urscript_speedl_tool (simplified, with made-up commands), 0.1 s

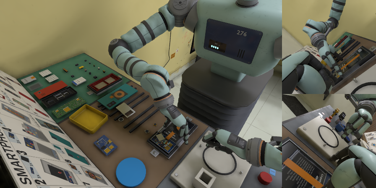R 121 498 386, 3 100 -3, 64 -4 -77, 59, tips 13 -11 103, 13 85 105, 6 36 62. L 201 459 313, -34 89 30, 74 45 -50, 0, tips 18 -37 67, 15 -38 104, 5 -37 62. Base. Camera 537, 0 64 77, 100 -1 0

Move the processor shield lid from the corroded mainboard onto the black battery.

right: speedl(in_tool([-0.013, -0.009, -0.003, 0.00, -0.01, 0.31]), a=5)
right: rq_move(72)
right: set_thumb([-0.005, 0.031, 0.004])
right: set_index([-0.005, -0.022, 0.007])
right: set_middle([0.000, 0.000, 0.000])
left: speedl(in_tool([0.000, 0.000, 0.000, 0.00, 0.00, 0.00]), a=5)
left: rq_move(255)
left: set_thumb([0.000, 0.000, 0.000])
left: set_index([0.000, 0.000, 0.000])
left: set_middle([0.000, 0.000, 0.000])
set_base([0.000, 0.000, 0.00])
